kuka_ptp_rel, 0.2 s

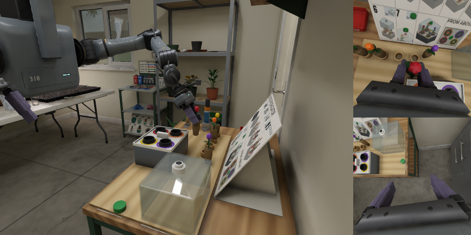R joints 35 94 -12 141 -75 7 -43, 383 -334 286, 44 21 -87, 16 -98 -15, 94. L joints 106 39 -119 99 -50 -19 -36, 633 207 162, 57 -4 -82, -6 -100 1, 31. Torso joints 550. Base. Camera 850 -554 436, -36 88 -32, 93 38 0

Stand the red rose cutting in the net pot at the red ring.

R: PTP_REL {A1 0.03, A2 0.10, A3 -0.06, A4 0.02, A5 0.08, A6 0.04, A7 0.01}
L: PTP_REL {A1 3.79, A2 1.91, A3 1.83, A4 5.42, A5 -4.32, A6 0.74, A7 2.84}
L: GRIP(21.4)
